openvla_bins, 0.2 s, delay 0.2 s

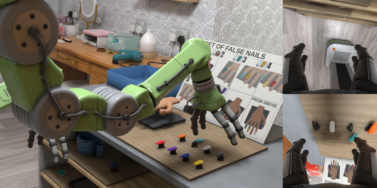R 224 114 1125, 31 88 37, -62 -11 78, 126, tips 18 -73 147, 18 72 147, -18 73 147, -18 -72 147. L -306 184 1245, -7 96 29, 72 25 -65, 126, tips 18 74 147, 18 -74 147, -18 -74 147, -18 74 147. Base. Camera 1246, 7 -95 -29

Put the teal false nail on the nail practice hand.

124 127 143 134 148 134 195 128 131 128 128 122 128 128 121 128 128 135 128 128 128 128 128 128 128 255 128 128 128 128 128 128 128 128 128 128 128 128 128 128 128
